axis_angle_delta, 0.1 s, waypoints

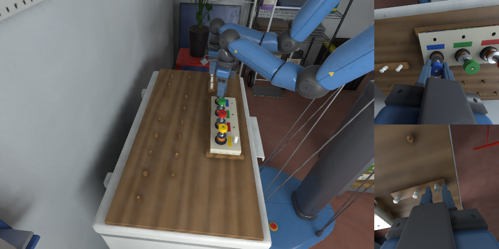R 495 -376 66, 0 0 -100, -11 -99 0, 27. L 455 -113 113, 0 0 -100, 27 96 0, 29. Base. Camera 541 684 654, 5 -72 -69, -100 -10 2

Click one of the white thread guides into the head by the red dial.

right position: 0.0 0.0 -2.0; rotation: -0.58 -0.81 -0.08 0.1
left position: 0.2 0.0 0.0; rotation: 0.00 -0.03 1.00 0.4; gripper: 2.1
base: 0.0 0.0 0.0
